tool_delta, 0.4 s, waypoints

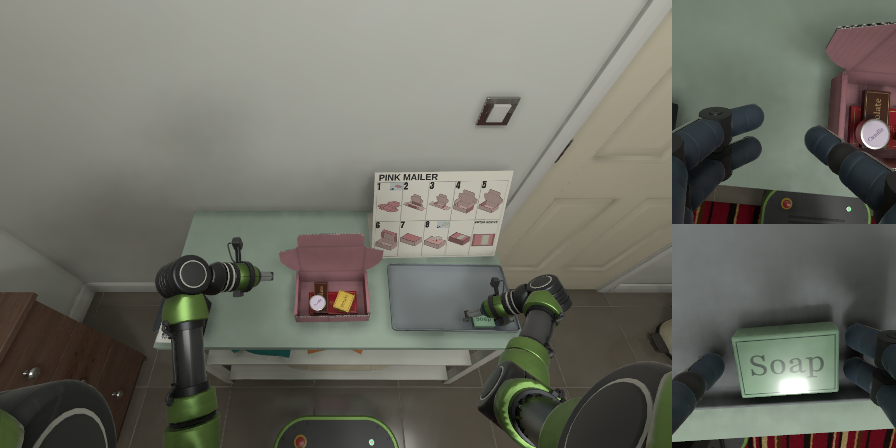R 437 962 319, 0 100 7, 100 0 0, 75, tips 0 -47 145, 12 46 147, -12 45 147. L -210 746 355, -1 90 44, 100 0 2, 26, tips 0 22 145, 12 -21 146, -12 -21 147. Base. Head 0 54. Camera 985, 0 82 57, 100 0 0

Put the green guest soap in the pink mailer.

R500502499500500500476t500513500i500488500m500488500 L500500500500500500499t500500500i500500500m500500500 B500500500
